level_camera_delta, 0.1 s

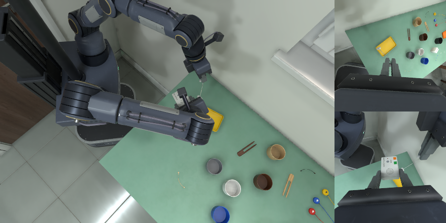R 109 698 263, -5 79 62, 86 -28 42, 49. L 180 680 360, 38 91 -17, 30 -30 -90, 6. Base. Camera 1786, 6 95 31, 100 -7 0

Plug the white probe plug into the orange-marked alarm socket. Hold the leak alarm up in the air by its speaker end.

R510492509503503500490 L478504482499500500494 B500500500
